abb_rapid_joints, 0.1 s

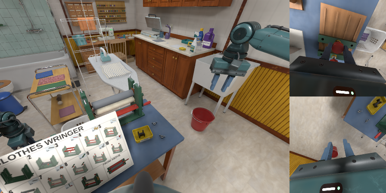R joints 105 51 -94 81 99 -99 46, 518 -320 353, 0 1 -100, 27 96 1, 34. L joints 81 68 -118 61 -75 57 111, 420 580 59, -1 1 -100, 85 53 0, 36. Torso joints 498. Base. Camera 115 -1 625, 79 -1 -62, -1 -100 0
T_ROB_R: MoveAbsJ [104.9,50.8,-94.1,81.4,98.8,-98.7,46.4], vmax, fine, tool0;
T_ROB_R: g_MoveTo 33.7;
T_ROB_L: MoveAbsJ [80.6,68.3,-118.3,61.4,-74.6,56.5,111.3], vmax, fine, tool0;
T_ROB_L: g_MoveTo 35.6;
Set_torso [498.4];
Set_base [0.0,0.0,0.0];

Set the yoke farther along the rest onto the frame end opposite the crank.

T_ROB_R: MoveAbsJ [104.9,50.9,-94.1,81.5,98.8,-98.7,46.4], vmax, fine, tool0;
T_ROB_L: MoveAbsJ [82.1,69.2,-118.2,62.8,-75.6,57.6,112.0], vmax, fine, tool0;
T_ROB_L: g_MoveTo 0.0;
